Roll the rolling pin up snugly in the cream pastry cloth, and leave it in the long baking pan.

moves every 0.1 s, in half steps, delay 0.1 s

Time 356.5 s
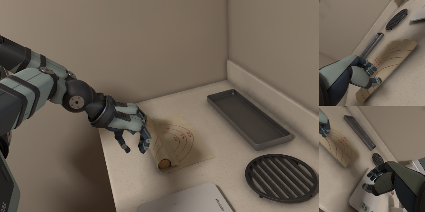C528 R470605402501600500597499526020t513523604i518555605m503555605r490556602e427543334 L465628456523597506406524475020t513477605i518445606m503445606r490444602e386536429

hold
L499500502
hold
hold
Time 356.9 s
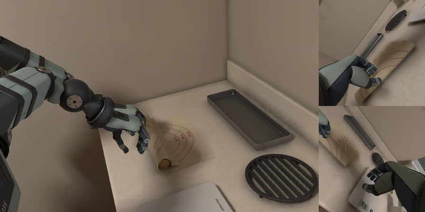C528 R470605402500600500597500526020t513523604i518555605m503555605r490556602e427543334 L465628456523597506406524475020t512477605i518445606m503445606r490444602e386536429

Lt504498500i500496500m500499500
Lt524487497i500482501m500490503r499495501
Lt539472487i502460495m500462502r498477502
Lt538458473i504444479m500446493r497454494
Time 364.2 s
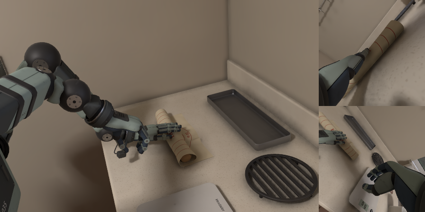C528 R470605402500600500597500526020t513523604i518555605m503555605r490556602e427543334 L485651462545588512415547477025t546413562i523379581m504371586r485377581e415555441

L580500523
L583504522
L585504523t501501502
L582506524
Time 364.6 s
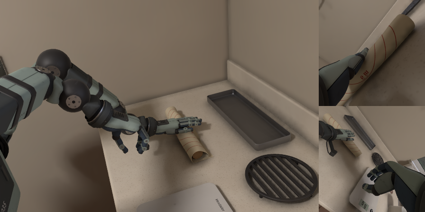C528 R470605402501600500597499526020t513523604i518555605m503555605r490556602e427543334 L503650466546588512415547477024t546412561i523379581m504371586r485378582e420562445

L582506524t500501503
L579508524
L578510526
L577510528
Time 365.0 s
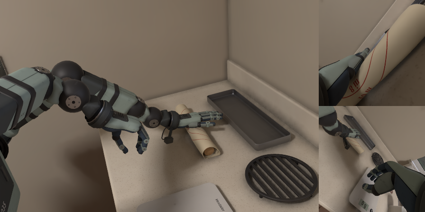C528 R470605402501600500597499526020t513523604i518555605m503555605r490556602e427543334 L522649471545588512415547478025t547413563i523379581m504371586r485378582e425572448

L564510522
R497498501 L544510516501498498500
L522508510
hold
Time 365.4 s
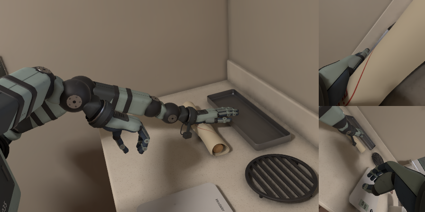C528 R470605402500600500597500526020t513523604i518555605m503555605r490556602e426543334 L535650475545589512414546477025t547413564i523379581m504371586r485378582e430585451

Lt500500499
Lt500499499
hold
hold
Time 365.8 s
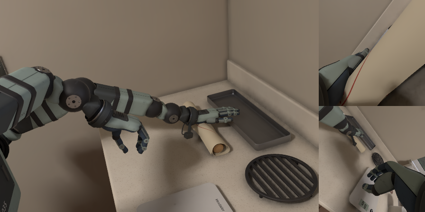C528 R470605402501600500597500526020t513523604i518555605m503555605r490556602e426543334 L535650475545588512415547477025t547413563i523379581m504371586r485378582e431587451

L506502502
L514500504
L511486502
L500468500500500500500
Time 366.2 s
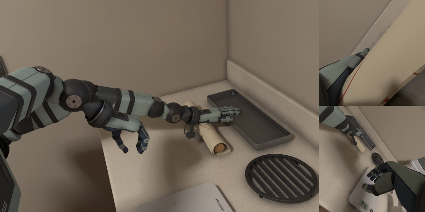C528 R470605402500600500597500526020t513523604i518555605m503555605r490556602e426543334 L537650476545589512414546477025t547413562i523379581m504371586r485378582e431590451

L487448494498502506500
L475444491497504512500
L463444488495506518500
L454448487494508525500
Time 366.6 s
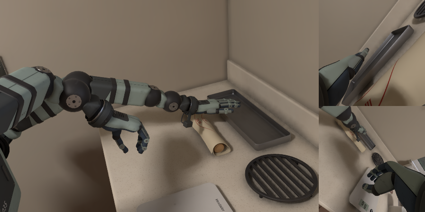C528 R470605402500600500597500526020t513523604i518555605m503555605r490556602e426543334 L534640475539591510411541478025t547413562i523379581m504371586r485378582e429582451

L454452487496508526500
L458456488495508523500
L464464489494506520500
L472472492496504517500
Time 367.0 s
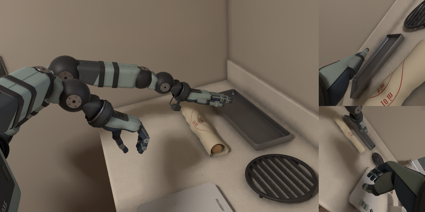C528 R470605402500600500597500526020t513523604i518555605m503555605r490556602e426543334 L524630472523597504404523482025t547413562i523379581m504371586r485378582e423569451

L483484494
hold
hold
hold
hold
